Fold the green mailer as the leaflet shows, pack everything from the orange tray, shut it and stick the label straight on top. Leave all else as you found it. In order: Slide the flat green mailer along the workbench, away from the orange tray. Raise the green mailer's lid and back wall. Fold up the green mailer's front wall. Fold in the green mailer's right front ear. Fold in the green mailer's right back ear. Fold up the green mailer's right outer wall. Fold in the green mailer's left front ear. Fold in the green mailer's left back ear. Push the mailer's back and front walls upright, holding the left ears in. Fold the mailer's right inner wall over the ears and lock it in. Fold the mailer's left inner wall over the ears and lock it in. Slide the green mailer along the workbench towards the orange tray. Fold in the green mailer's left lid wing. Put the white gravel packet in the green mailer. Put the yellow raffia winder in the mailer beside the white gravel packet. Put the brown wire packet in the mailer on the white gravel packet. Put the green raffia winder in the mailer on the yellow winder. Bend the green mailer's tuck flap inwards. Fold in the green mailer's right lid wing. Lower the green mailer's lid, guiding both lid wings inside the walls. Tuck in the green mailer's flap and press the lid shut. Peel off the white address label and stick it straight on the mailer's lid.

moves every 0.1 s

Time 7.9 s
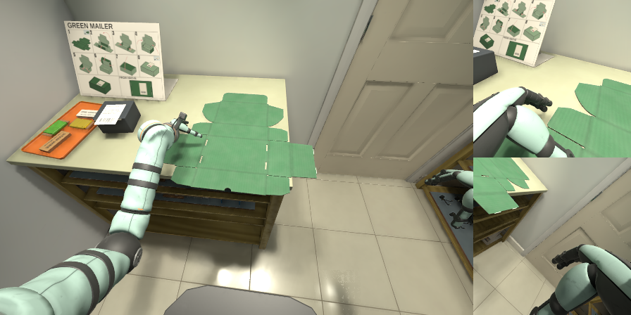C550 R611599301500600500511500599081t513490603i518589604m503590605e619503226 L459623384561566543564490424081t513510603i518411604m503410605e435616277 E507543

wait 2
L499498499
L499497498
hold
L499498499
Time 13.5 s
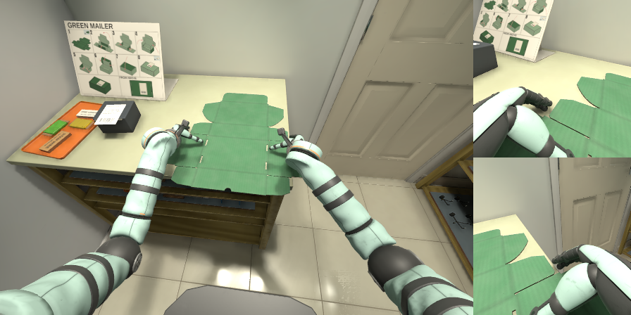C550 R540629372451566556581510558081t513490603i518589604m503590605e577610269 L459628383561567544565491424081t513510603i518411604m505410605e435617275 E507543

R498498498 L502499497
R495497496 L504498494e497501498
R497497492501499500500 L507498490m498502501e493501496
R505497488 L510498486m498502501e496503494
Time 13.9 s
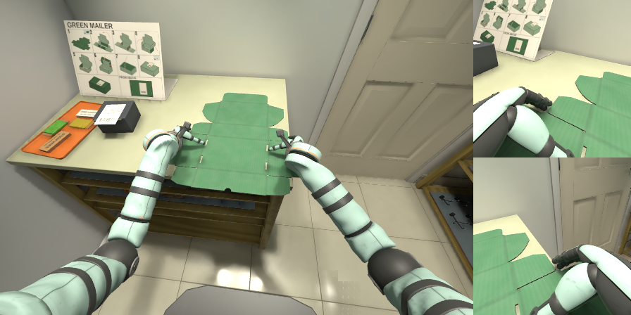C550 R539628369451566557580510559081t513490603i518589604m503590605e577611267 L461628380560567544565491424081t513510603i518411604m504409605e434617273 E507543

R513498484 L514498482m498503501e498504491
R518499481 L518499479e497505490
R520500480 L521499478m498504501e501506489
R520500479 L521499477e500505489
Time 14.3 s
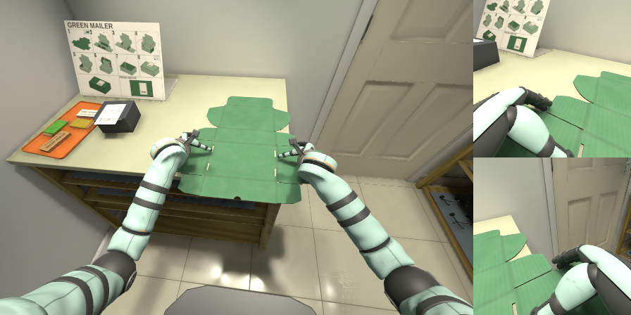C550 R546628363451566557580510559081t513490603i518589604m504590605e584614260 L468628372560567544565491424081t513510603i518411604m503409605e433620268 E507543

R520500479 L521499477e499504490
R520501480 L521499477m499504501e497503491
R518500482 L518500479499500499500e497502493
R514499486 L514500484m499504500e501502494
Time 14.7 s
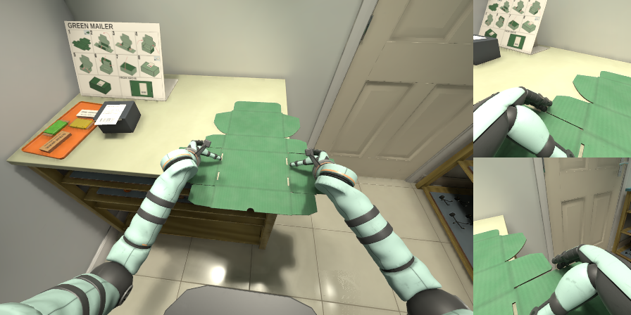C550 R555629354451566557580510559081t513490603i518589604m504590605e591615252 L477628362560567544565491425081t513510603i518411604m503409605e432622263 E507543

R508500491 L509499490m499504500
R503499496 Lm499504500
L501499499
hold
hold
